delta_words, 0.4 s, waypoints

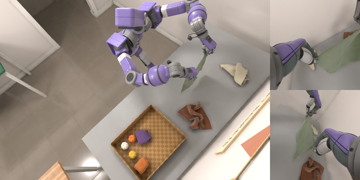R 158 989 526, 0 100 0, 94 0 35, 0, tips 16 46 122, 21 54 124, 4 56 125, -13 52 122. L 298 989 696, 0 100 0, -77 0 64, 0, tips 15 -39 125, 21 -52 126, 4 -49 125, -13 -47 122. Base. Camera 1311, -17 89 42, 98 19 0

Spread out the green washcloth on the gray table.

R down 5 ccw 1 open 1t501512494i499492497m501494498r500500500 L left 1 down 3 cw 1t503474489i498517494m500505497r500500500 B500500500
